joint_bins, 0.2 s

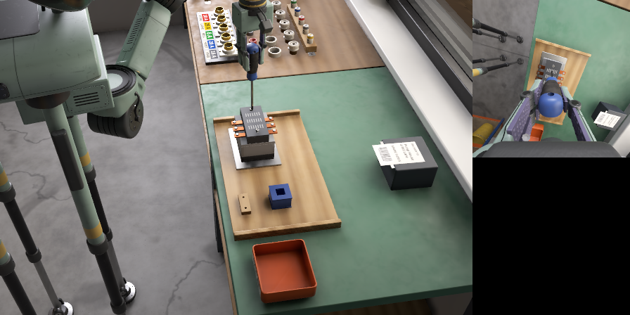R joints -56 118 52 103 51 115 19, 577 -35 283, 0 0 -100, 99 11 0, 31. Torso joints 600. Base. Camera 219 -1094 1012, 20 69 -69, 96 -30 -1

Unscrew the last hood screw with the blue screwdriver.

122 127 128 129 128 127 220 46 129 128 128 128
